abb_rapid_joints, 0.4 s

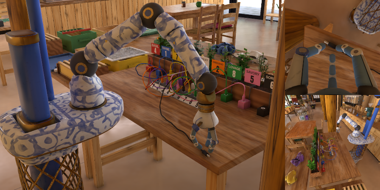R joints 37 51 -27 95 31 40 -161, 333 -425 856, -1 -3 -100, 15 99 -3, 30, tips 0 -30 147, 17 10 147, -17 9 147. Torso joints 578. Base. Camera -443 -1166 1505, 52 77 -38, 82 -57 -4
MoveAbsJ [37.0,50.8,-27.5,95.0,31.1,40.5,-160.7], vmax, fine, tool0;
g_MoveTo 29.8;
Set_thumb [0.0,-30.0,146.9];
Set_index [16.6,9.6,146.7];
Set_middle [-17.0,9.5,146.9];
Set_torso [578.0];
Set_base [0.0,0.0,0.0];

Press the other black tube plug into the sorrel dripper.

MoveAbsJ [40.8,51.5,-22.3,95.5,27.2,36.9,-158.4], vmax, fine, tool0;
g_MoveTo 29.3;
Set_thumb [0.0,-29.9,146.9];
Set_index [16.4,9.4,146.6];
Set_middle [-16.8,9.2,146.8];
Set_base [0.1,0.1,0.0];
